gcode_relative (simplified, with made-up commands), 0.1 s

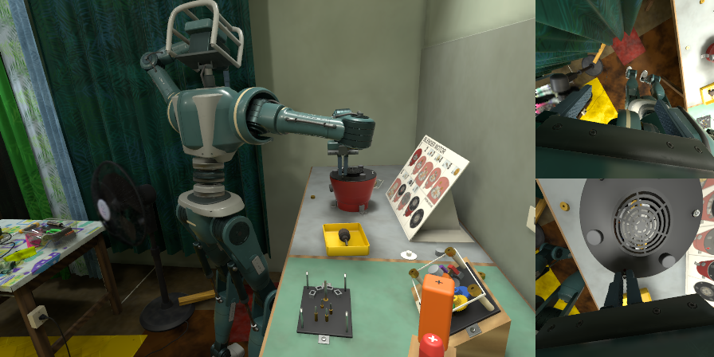R 365 -326 174, 0 0 -100, 57 -82 0, 8. L 247 252 523, 0 0 -100, 0 -100 0, 110. Base. Camera -627 -983 541, 64 70 -30, 72 -69 -8

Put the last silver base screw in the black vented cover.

T1 G91 G1 X0.0 Y0.0 Z0.0 A0.0 B0.0 C0.0 S0.0
